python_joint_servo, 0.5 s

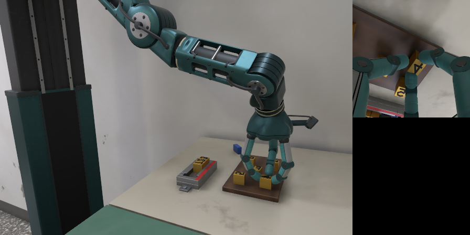R joints -13 38 36 42 -75 83, 538 181 862, 0 0 -100, 15 -99 0, 21, tips 0 -13 148, 18 10 152, -19 11 152. Torso joints 811. Camera 745 -367 1129, -64 73 -22, 76 65 -4
arm.servo_j([-0.231, 0.667, 0.625, 0.728, -1.305, 1.444])
arm.gripper.move(0.021)
arm.move_thumb(0.000, -0.013, 0.148)
arm.move_index(0.018, 0.010, 0.152)
arm.move_middle(-0.019, 0.011, 0.152)
torso.move(0.811)

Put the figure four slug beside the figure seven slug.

arm.servo_j([-0.273, 0.433, 1.145, 0.610, -1.452, 1.373])
arm.gripper.move(0.006)
arm.move_thumb(0.000, -0.012, 0.148)
arm.move_index(0.007, 0.004, 0.146)
arm.move_middle(-0.007, 0.004, 0.146)
